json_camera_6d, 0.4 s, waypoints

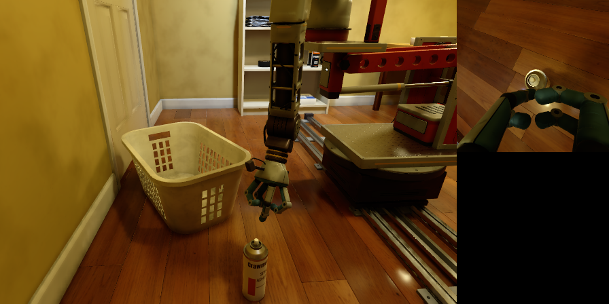R 91 171 728, -23 97 -5, -53 -8 84, 0, tips 0 0 147, 18 11 108, -18 11 109, -18 -12 108. Camera 704, 0 -91 -41
{"arm": {"position": [0.091, 0.171, 0.728], "rotation": [-0.815, -0.224, -0.534, -0.530, -0.085, 0.844], "gripper": 0.000, "thumb": [0.000, 0.000, 0.147], "index": [0.018, 0.011, 0.108], "middle": [-0.018, 0.011, 0.109], "ring": [-0.018, -0.012, 0.108]}}

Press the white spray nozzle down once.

{"arm": {"position": [0.076, 0.210, 0.715], "rotation": [-0.814, -0.227, -0.534, -0.530, -0.084, 0.844], "gripper": 0.000, "thumb": [0.000, 0.000, 0.147], "index": [0.018, 0.012, 0.109], "middle": [-0.018, 0.012, 0.109], "ring": [-0.018, -0.012, 0.109]}}
